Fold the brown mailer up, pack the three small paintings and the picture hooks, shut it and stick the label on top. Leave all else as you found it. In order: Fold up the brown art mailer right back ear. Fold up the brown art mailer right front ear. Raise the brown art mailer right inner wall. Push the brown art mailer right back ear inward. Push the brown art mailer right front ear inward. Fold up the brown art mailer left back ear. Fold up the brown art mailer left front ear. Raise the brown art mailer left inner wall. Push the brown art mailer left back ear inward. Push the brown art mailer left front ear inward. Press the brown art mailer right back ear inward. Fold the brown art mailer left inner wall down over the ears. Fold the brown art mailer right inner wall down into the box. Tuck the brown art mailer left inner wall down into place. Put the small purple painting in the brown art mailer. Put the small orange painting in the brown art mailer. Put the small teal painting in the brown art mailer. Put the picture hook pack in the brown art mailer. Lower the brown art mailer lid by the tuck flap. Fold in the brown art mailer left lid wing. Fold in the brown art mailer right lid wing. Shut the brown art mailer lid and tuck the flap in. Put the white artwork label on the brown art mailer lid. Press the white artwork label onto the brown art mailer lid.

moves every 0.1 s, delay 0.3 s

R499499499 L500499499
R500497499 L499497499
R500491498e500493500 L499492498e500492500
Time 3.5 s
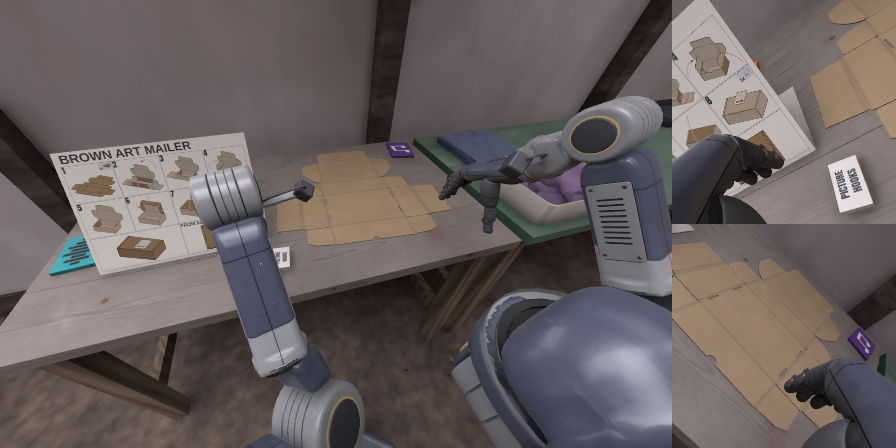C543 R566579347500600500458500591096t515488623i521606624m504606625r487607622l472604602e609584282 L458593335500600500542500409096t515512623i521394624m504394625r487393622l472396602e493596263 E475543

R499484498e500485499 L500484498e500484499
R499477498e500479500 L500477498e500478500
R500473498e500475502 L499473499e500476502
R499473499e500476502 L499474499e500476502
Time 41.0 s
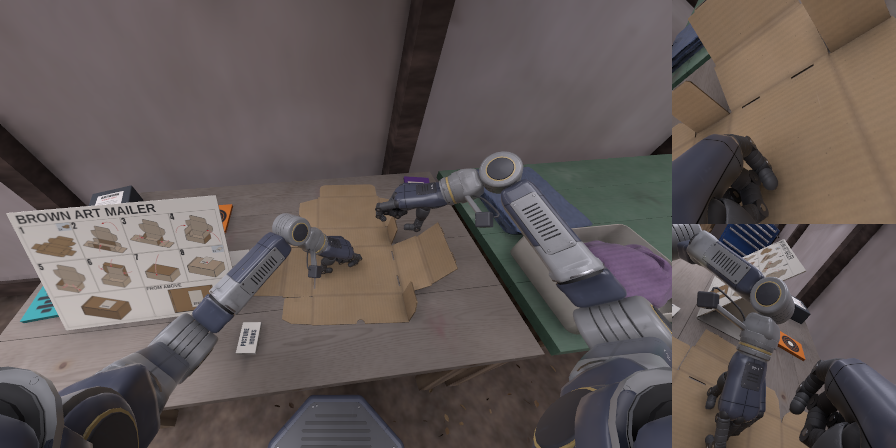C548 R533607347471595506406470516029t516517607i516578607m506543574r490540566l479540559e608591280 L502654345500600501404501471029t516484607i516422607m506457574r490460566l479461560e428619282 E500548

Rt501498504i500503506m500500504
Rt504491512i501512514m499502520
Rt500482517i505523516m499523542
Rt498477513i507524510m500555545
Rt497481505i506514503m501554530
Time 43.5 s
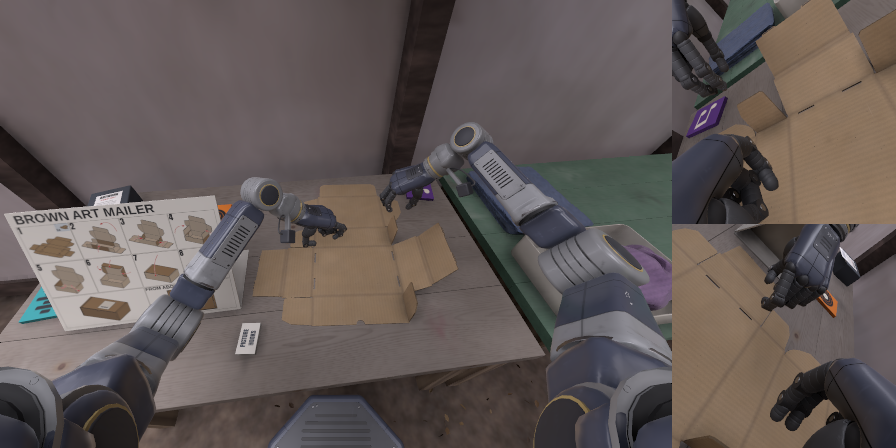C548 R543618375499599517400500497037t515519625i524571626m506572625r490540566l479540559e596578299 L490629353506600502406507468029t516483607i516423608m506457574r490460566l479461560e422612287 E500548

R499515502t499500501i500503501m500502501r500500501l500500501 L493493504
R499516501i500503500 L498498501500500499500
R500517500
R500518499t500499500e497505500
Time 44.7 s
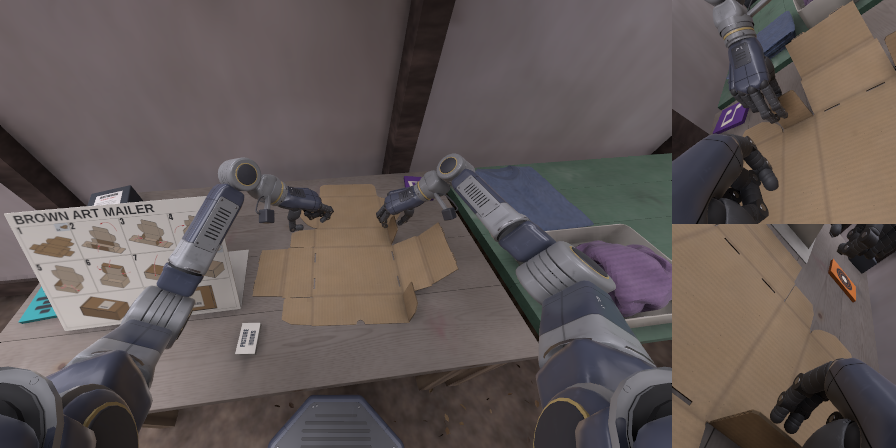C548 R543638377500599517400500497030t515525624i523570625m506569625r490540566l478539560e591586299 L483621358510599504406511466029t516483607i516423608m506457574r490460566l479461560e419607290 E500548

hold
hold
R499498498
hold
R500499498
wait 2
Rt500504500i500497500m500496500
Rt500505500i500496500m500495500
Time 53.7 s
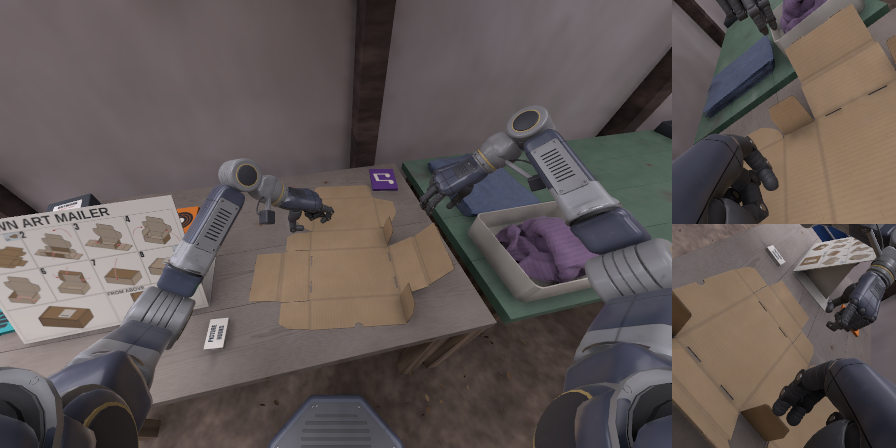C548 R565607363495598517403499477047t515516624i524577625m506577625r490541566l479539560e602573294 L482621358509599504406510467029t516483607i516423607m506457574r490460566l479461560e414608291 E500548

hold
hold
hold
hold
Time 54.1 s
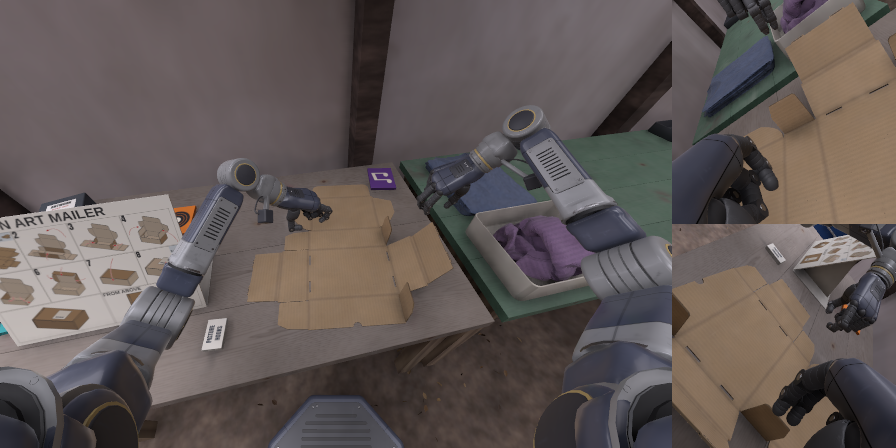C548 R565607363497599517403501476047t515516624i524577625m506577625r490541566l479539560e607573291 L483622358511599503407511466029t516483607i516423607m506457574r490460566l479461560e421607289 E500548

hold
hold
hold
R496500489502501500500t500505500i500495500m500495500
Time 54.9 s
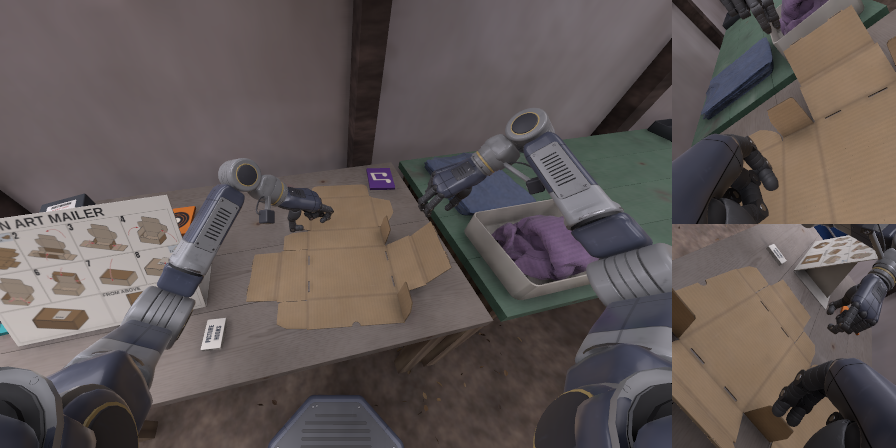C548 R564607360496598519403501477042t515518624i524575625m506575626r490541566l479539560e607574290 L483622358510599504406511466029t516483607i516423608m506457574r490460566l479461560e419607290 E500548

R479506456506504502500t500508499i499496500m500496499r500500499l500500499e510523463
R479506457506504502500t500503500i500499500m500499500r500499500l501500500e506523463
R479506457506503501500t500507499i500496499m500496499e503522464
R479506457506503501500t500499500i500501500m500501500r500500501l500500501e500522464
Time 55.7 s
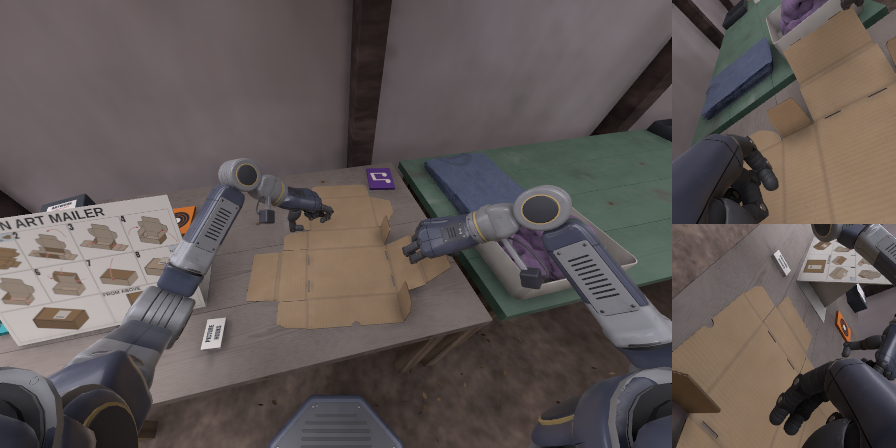C548 R548613327497593537401501489027t515527624i524568625m506568625r490540566l479539560e615594259 L483622358510599504406511466029t516483607i516423607m506457574r490460566l479461560e419607290 E500548

R496513488
R499515494
R500515496
R500516496
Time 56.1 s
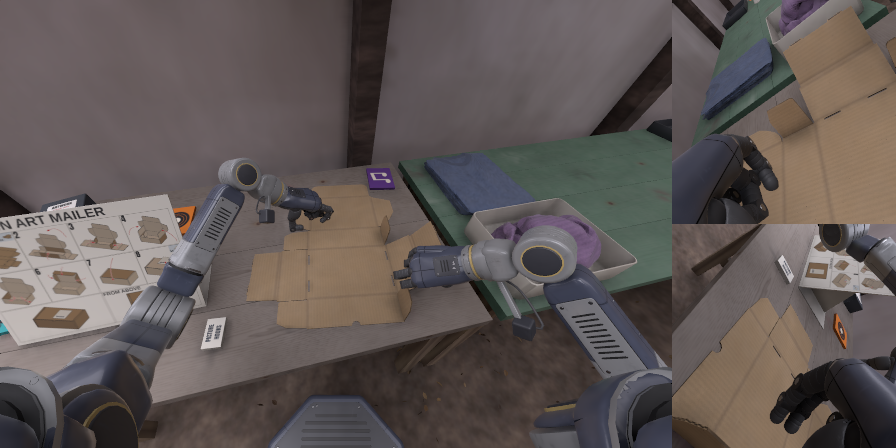C548 R543617315497591542400500493030t515525624i524569625m506569625r490540566l478539560e612602245 L483621359510599504406511466029t516483607i516423608m506457574r490460566l479461560e419607291 E500548

R500517496
R500518497
R500519498
R500519499
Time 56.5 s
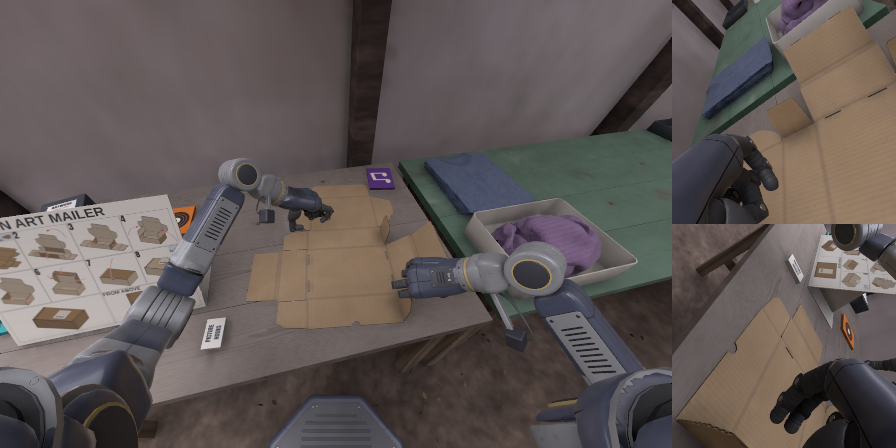C548 R543624314497591542400500493030t515525624i524569625m506569625r490540566l478539560e609605240 L483621358510599504406511466029t516483607i516423607m506457574r490460566l479461560e419607291 E500548

R500519499
R499516499
R499511499
R500505499
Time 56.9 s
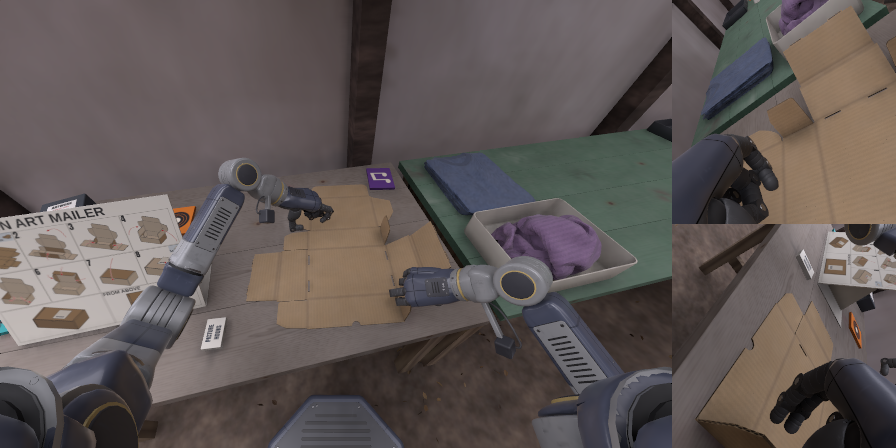C548 R543633313497591542400500493030t515525624i524569625m506569625r490540566l478539560e606609235 L483621359510599504406511466029t516483607i516423608m506457574r490460566l479461560e419607291 E500548

hold
hold
Rt500503500i500496500m500496500
Rt500504500
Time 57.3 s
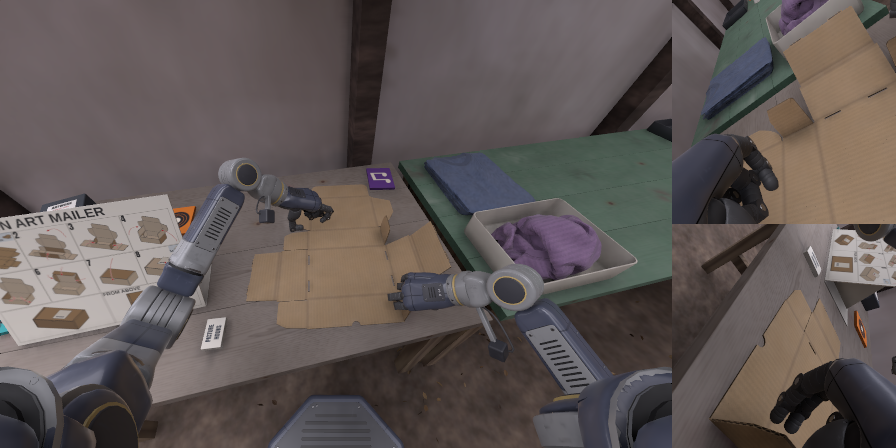C548 R543637313497591542400500493030t515525624i524569625m506569625r490540566l478539560e605610232 L483621359510599504406511466029t516483607i516423607m506457574r490460566l479461560e419607291 E500548

Ri500496500m500495500
Rt500504500i500495500m500495500
Rm500495500
Rt500503500i500495500m500495500
Rt500503500i500495500m500495500
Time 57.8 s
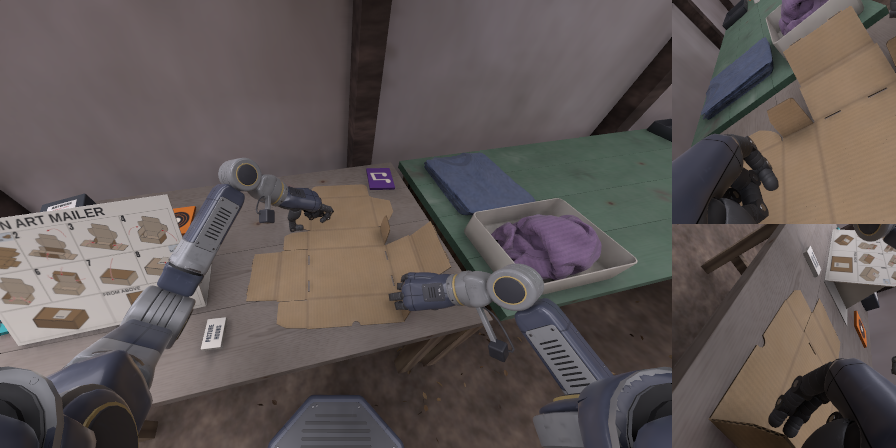C548 R543637313497591542400500493023t515528624i524565625m506566625r490540566l478539560e605610233 L483621359510599504406511466029t516483607i516423607m506457574r490460566l479461560e419607291 E500548

Rt500503500i500495500m500495500
Rt500503500i500495500m500495500
Rt499504500i500495500m500495500
Ri500495500m500495500
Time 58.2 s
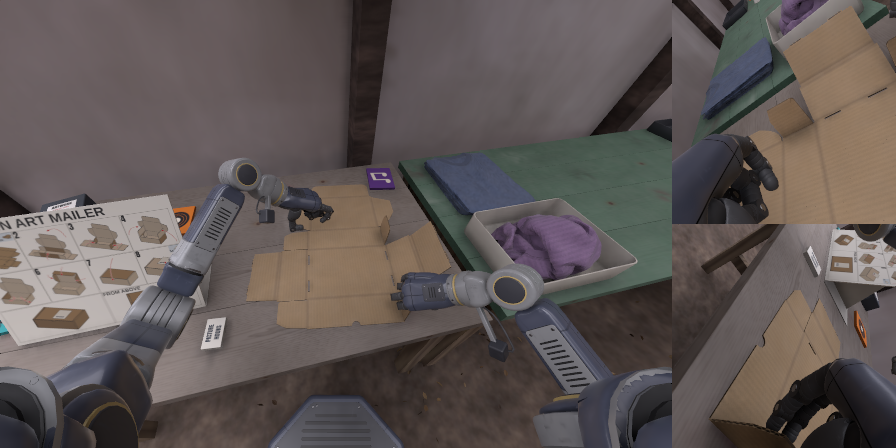C548 R543637313497591542400500493012t516532624i524559625m506559625r490540566l478539560e605610233 L483621359510599504406511466029t516483607i516423607m506457574r490460566l479461560e419607291 E500548

Rt500504500i500495500m500495500
Rt500504500m500497500
Rt501504499i499497499m500498499
Rt502516494i498492496m499493496r500500497l501500498
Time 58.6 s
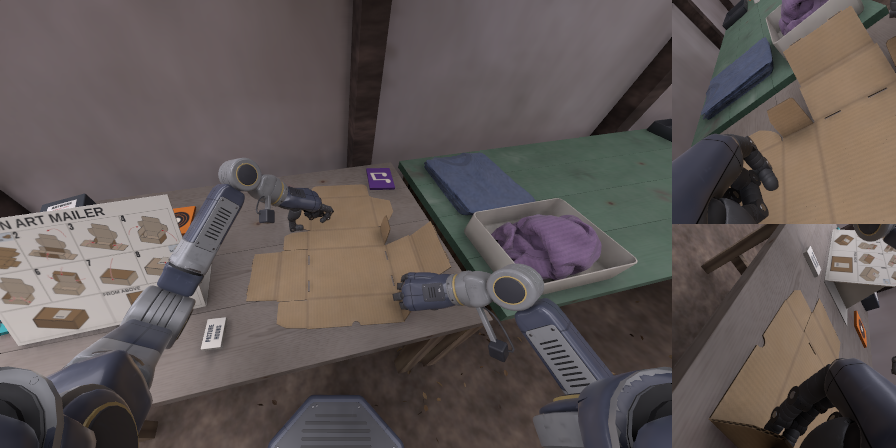C548 R543637313497591542400500493003t515536624i524553626m506553625r490540566l478539560e605610233 L483621359510599504406511466029t516483607i516423607m506457574r490460566l479461560e419607291 E500548

Rt503526488i496488494m499488493l501500497
Rt504529486i496486493m499487492r500500497
Ri496485493m498486491r500500497l501500497
Rt503528487m497486492r500500497
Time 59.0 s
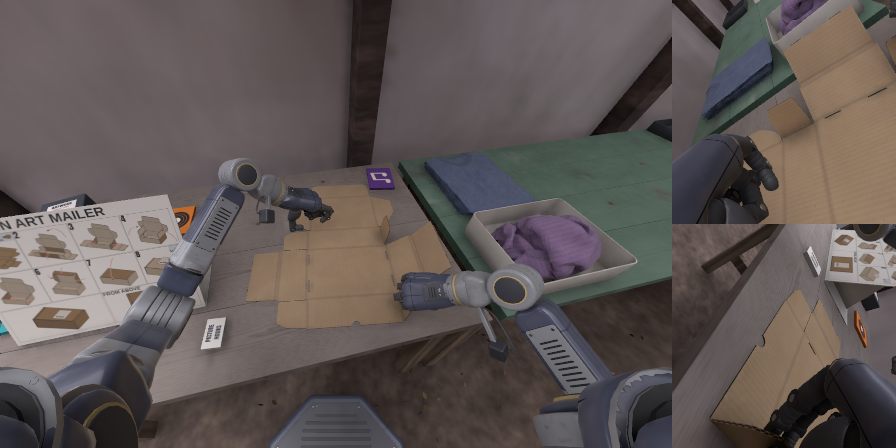C548 R543637313497591542400500493000t515537624i524552625m506551625r490540566l479539560e605610233 L483621359510599504406511466029t516483607i516423607m506457574r490460566l479461560e419607291 E500548

Rr500500497l500500498
Ri501485493r500500497l500500498
hold
R501500499501499500500i500485494r500501497l500501498
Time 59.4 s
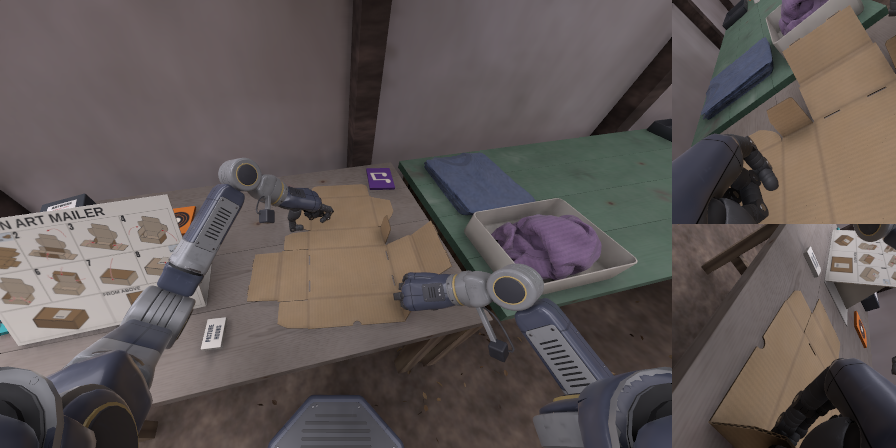C548 R543637313497591542400500493000t514539624i518551625m506551625r490540561l480539556e605610233 L483621359510599504406511466029t516483607i516423608m506457574r490460566l479461560e419607291 E500548

R503500499t502529486i494489495l500501498
R505500499500497500500
R507500499500495500500
R508500499500494500500i497486494r499501499l500501499
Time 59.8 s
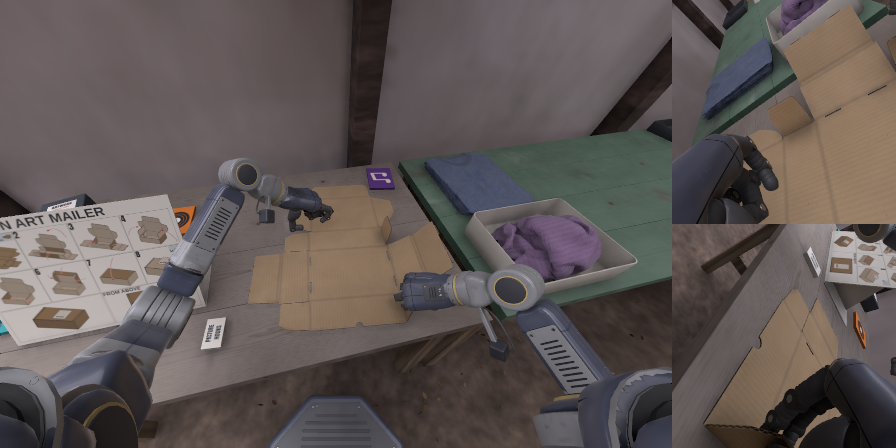C548 R543637313497590543400500492000t516538624i527549625m507550625r491540558l479540553e605610232 L483621359510599504406511466029t516483607i516423608m506457574r490460566l479461560e419607291 E500548

R509500499500493500500
R510500499500493499500
R510500499500493499500i495487494r500501499l500501499
R511500499500493500500
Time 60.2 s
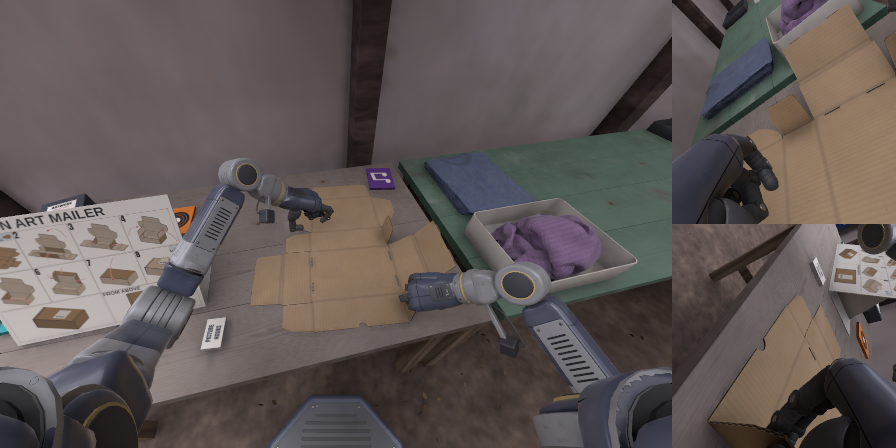C548 R546637313493590542401500485000t515538624i524551625m507550625r490541557l479541552e606609232 L483621359510599504406511466029t516483607i516423608m506457574r490460566l479461560e419607291 E500548

R510500499500493500500e507492504
R508500499500494500500
R507500499500495500500
R505500499500496500500
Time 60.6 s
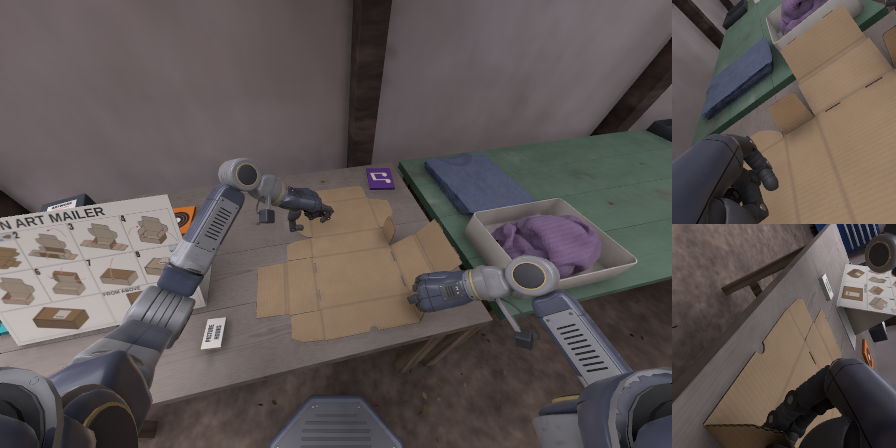C548 R550637313489590541403500475000t516538624i527550625m507550625r490542556l478542551e608607234 L483621359510599504406511466029t516483607i516423607m506457574r490460566l479461560e419607291 E500548

R503500499500497499500
R502500499
hold
hold
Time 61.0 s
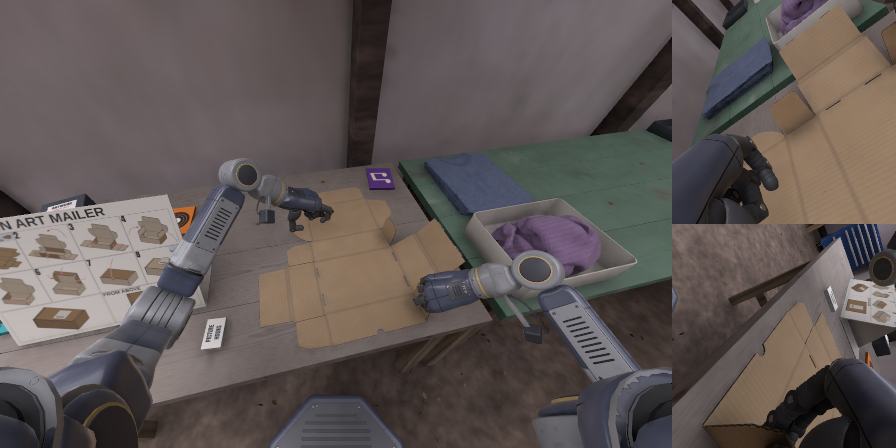C548 R553637313486590540405500468000t516538624i527550625m507550625r490542556l478542551e610604235 L483622359510599504406511466029t516483607i516423607m506457574r490460566l479461560e419607291 E500548

hold
Rt500515494i496493497m499493496
Rt501500500i500499500m500499500
Rt500499500i500502500m500501500
Rt500498500i501504500m500503500
Rt500497499m500504499
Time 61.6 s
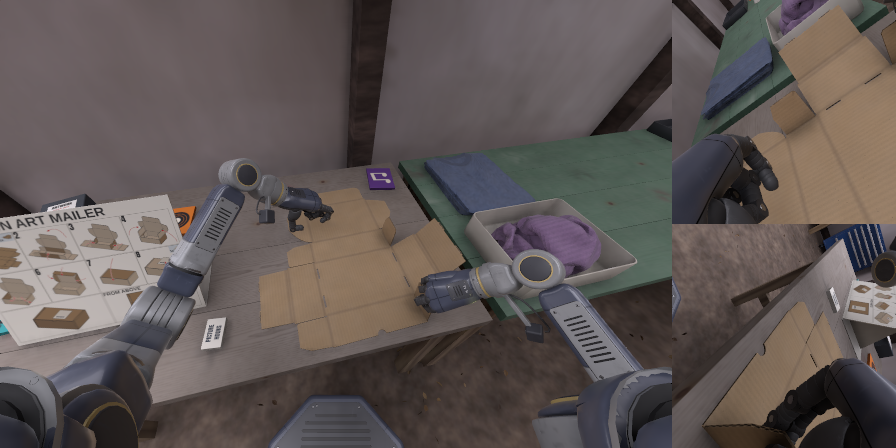C548 R553637313487591540405500468000t516538624i526551625m507550625r490542556l478542551e610604235 L483622359510599504406511466029t516483607i516423607m506457574r490460566l479461560e419607291 E500548

Rt500493500i501510500m500511500r500499502l500499501
Rt499484500i500514500m500516500r500497503l501497503
Rt499481500i499520500m499520500r500498506l500498504
Rt499487500i499516500m499516500l501498506
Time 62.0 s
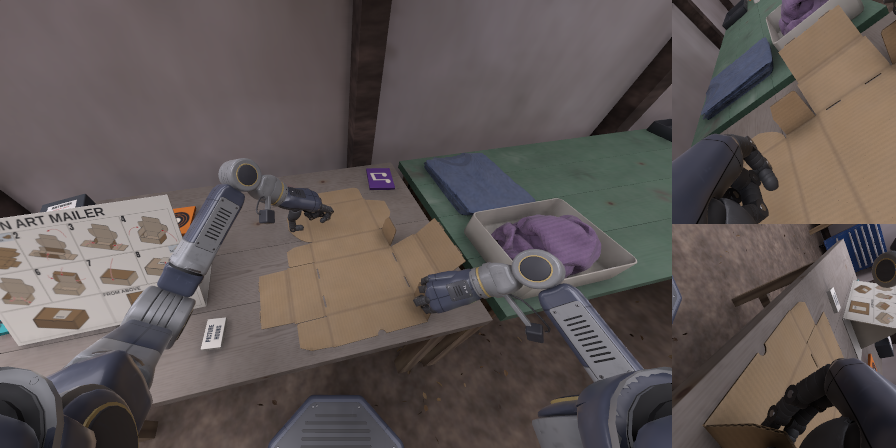C548 R554637313487591540405501468005t516535624i527554625m507554625r490542556l478542551e610604235 L483622358510599504406511466029t516483607i516423607m506457574r490460566l479461560e419607291 E500548

Ri498510500
Ri497504500r500500502l501500504
Rr500500502l500500502
Rr500500502l500500502
